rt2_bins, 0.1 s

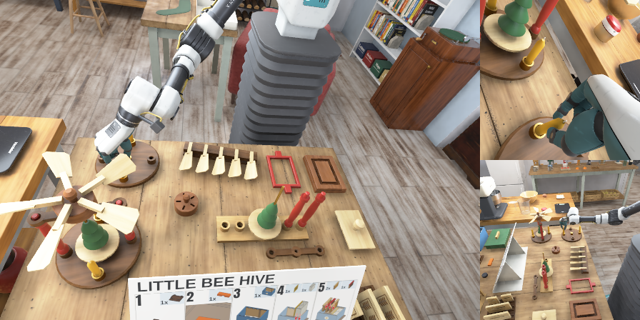R 460 -609 95, 0 -1 -100, 60 -80 0, 5, tips 16 31 124, 16 58 126, 7 45 63, -10 43 56, -22 42 51. Base. Camera 976 -423 714, -64 21 -74, 13 98 17

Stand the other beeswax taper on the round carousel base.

0 128 128 129 128 128 128 230 128 126 128 127 130 127 128 128 128 128 128 128 128 128 128 128 128 128
